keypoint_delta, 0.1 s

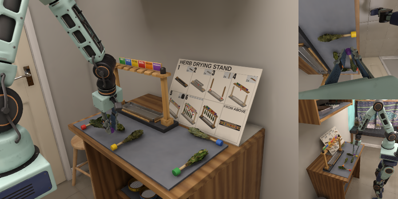R -197 440 868, -12 95 30, -68 15 -72, 20. Base. Camera 529, -4 36 93, 100 10 0

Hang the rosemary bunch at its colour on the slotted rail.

R491466500529490514545502516
